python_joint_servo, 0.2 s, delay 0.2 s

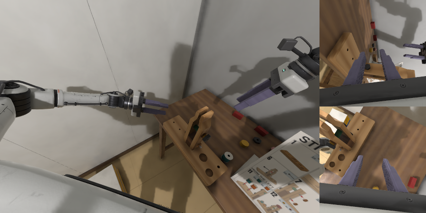R joints 123 47 -126 88 -47 65 139, 525 -208 255, 8 41 -91, 92 -37 -9, 50. L joints 76 53 -110 86 10 39 154, 519 95 134, 24 -94 -25, 20 -20 96, 37. Torso joints 393. Base. Head 15 47. Camera 147 21 562, 66 18 -73, 26 -97 0
right.servo_j([2.153, 0.818, -2.207, 1.534, -0.825, 1.135, 2.424])
right.gripper.move(0.050)
left.servo_j([1.318, 0.918, -1.925, 1.508, 0.178, 0.676, 2.696])
left.gripper.move(0.037)
torso.move(0.393)
base.move(0.000, 0.000, 0.000)
head.move(0.264, 0.820)

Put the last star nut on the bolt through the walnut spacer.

right.servo_j([2.035, 0.609, -2.202, 1.596, -1.123, 1.176, 2.290])
left.servo_j([1.433, 0.707, -2.106, 1.654, 0.267, 0.313, 2.794])
head.move(0.262, 0.820)
